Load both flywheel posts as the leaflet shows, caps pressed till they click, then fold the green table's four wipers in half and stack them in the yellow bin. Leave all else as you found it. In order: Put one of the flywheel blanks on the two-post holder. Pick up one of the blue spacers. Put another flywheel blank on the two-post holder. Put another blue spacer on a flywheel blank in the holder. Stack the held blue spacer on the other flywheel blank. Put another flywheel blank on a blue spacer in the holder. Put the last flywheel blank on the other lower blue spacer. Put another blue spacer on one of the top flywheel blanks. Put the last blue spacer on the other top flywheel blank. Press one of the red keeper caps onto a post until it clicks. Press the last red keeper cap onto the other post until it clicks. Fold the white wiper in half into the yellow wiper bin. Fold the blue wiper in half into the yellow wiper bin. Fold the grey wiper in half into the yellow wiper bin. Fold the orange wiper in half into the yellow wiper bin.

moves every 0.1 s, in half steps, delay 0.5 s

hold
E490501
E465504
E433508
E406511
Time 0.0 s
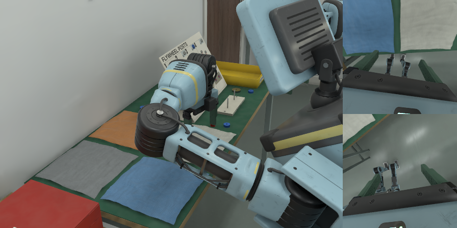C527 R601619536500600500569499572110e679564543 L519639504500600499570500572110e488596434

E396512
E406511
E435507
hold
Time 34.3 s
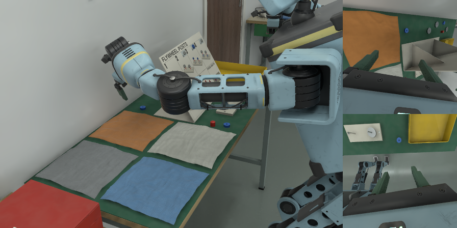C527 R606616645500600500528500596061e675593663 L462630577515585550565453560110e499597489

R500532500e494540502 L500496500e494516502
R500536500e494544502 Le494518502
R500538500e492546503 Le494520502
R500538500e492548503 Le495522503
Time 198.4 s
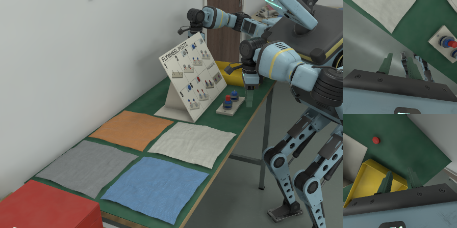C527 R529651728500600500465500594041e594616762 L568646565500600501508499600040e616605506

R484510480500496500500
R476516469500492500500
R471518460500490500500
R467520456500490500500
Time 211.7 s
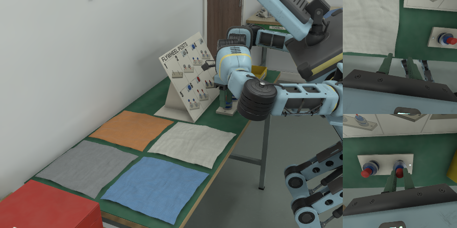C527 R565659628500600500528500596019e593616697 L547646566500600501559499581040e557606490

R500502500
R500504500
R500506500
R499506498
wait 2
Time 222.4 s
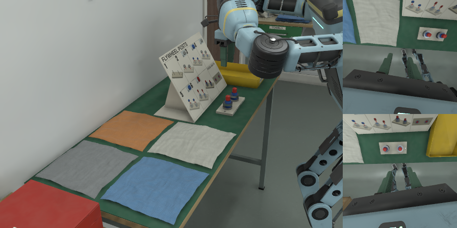C527 R572603623500600500528500596040e596575690 L547605566500600501559499581040e563575494

B503510495
B504514493
B505517491
B505520490
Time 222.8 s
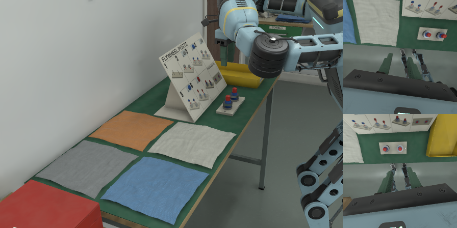C527 R572603623500600500529500596040e596575690 L547605566500600501559499580040e563575494

B506523489
B507525487
B508527486
B508530485
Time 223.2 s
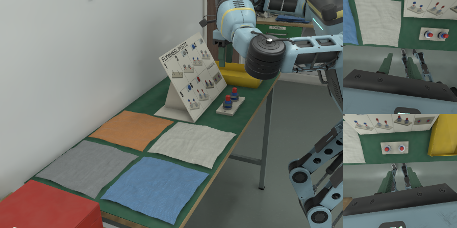C527 R571603620500600500530500595040e596574686 L545605563500600501561499579040e560575491

B509532484
B509533483
B510535483
B510536482
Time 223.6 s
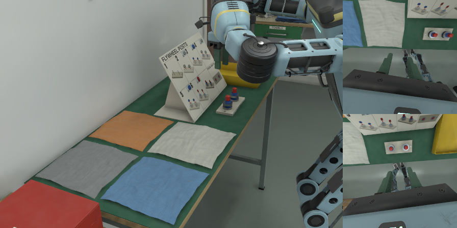C527 R569602614500600500533500594040e596574679 L541605558500600501563499577040e553574486

B511537481
B511538481
B511538481
B511538481
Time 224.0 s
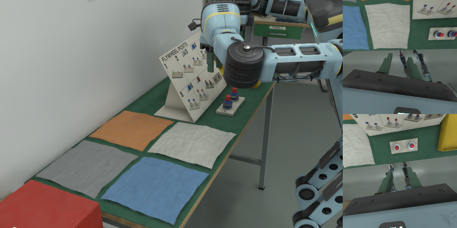C527 R564602604500600500538500592040e596574669 L534605550500600501568499574040e543574478

B511538481
B510538481
B510537481
B510536482
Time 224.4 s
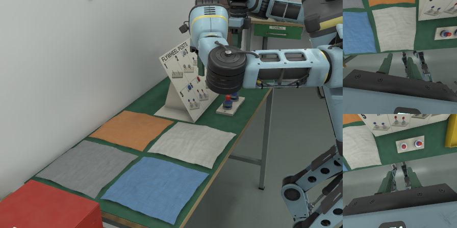C527 R559602595500600500544500590040e594574658 L525605542500600501572499570040e531574469

B510535482
B509533483
B509531484
B508529485
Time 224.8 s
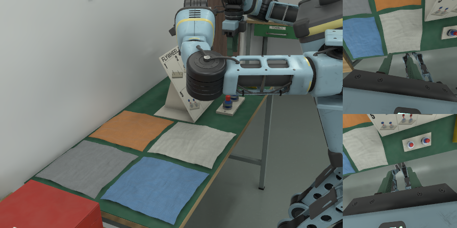C527 R553603585500600500549500587040e592574646 L516605534500600501576499565040e518574461

B507527486
B507525488
B506522489
B505519490
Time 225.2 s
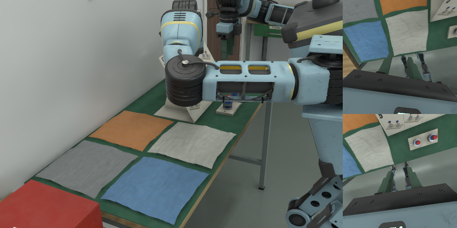C527 R548602576500600500554500584040e590574635 L508605528500600501579499561040e505574455

B505516492
B504513494
B503510495
B502507496
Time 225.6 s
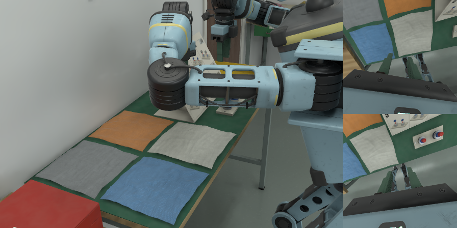C527 R543602570500600500557500582040e587574626 L501605523500600501582499558040e495574450

R501500501 B501504498
hold
hold
hold
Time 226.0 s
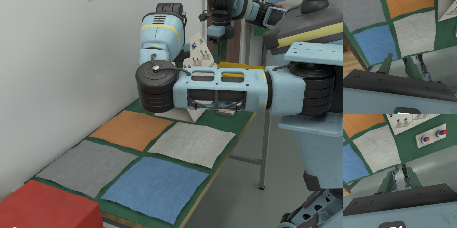C527 R540602566500600500559500581040e585574621 L497605521500600501583499556040e489574448

hold
hold
E502501
E517506
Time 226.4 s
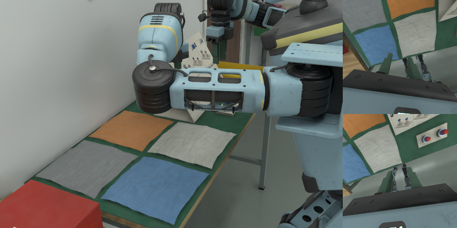C527 R539602566500600500559500580040e585574620 L496605520500600501583499555040e487574447

E542514
E563521
E565521
E545515
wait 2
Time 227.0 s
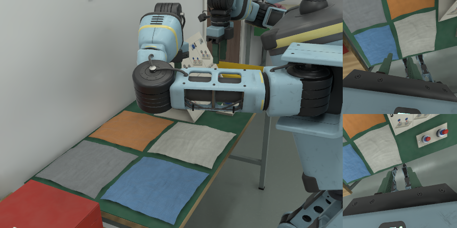C527 R540602566500600500559500580040e585574620 L497605520500600501583499555040e487574447

hold
hold
hold
hold
